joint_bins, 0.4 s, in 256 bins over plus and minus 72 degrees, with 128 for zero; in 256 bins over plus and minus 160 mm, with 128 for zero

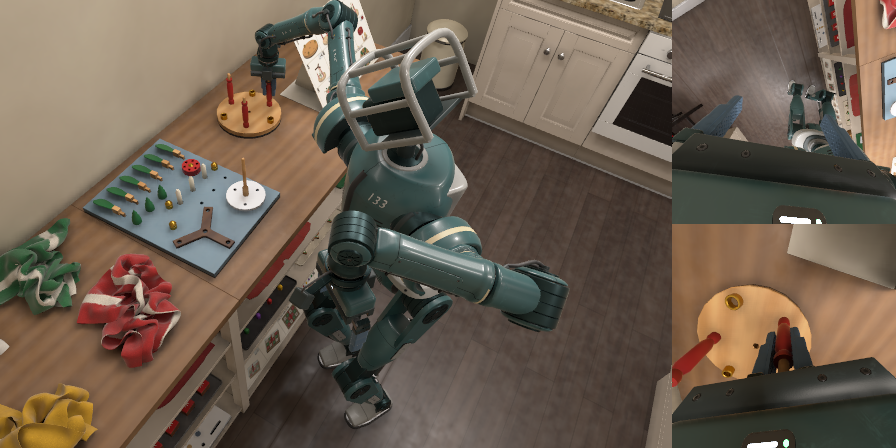R joints 40 123 -92 78 -49 56 59, 74 -726 88, 0 0 -100, -89 45 0, 19. L joints -5 134 38 98 -41 106 -147, 333 303 449, 0 0 -100, 0 -100 0, 110. Torso joints 424. Base. Camera 581 668 1232, -32 -54 -78, -90 43 8

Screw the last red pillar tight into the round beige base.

141 128 126 128 117 133 55 68 128 128 128 128 128 128 128 255 128 128 128 128
